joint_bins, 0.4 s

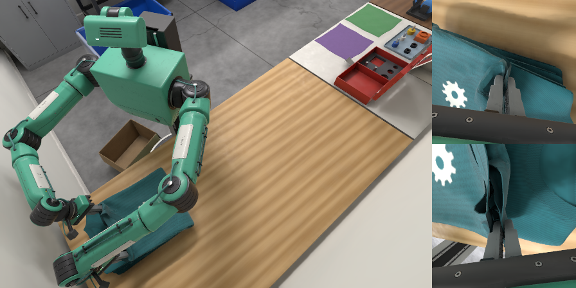R joints 82 17 -81 80 -71 93 5, 566 22 935, -40 24 -88, 76 -45 -47, 4. L joints 97 19 -106 59 106 -107 -83, 678 201 937, -38 23 -90, 76 -48 -44, 5. Torso joints 578. Base. Camera 647 615 1900, -45 -24 -86, -37 93 -7

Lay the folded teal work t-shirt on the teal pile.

129 133 127 131 125 126 131 0 130 124 126 128 126 138 122 0 129 128 128 128
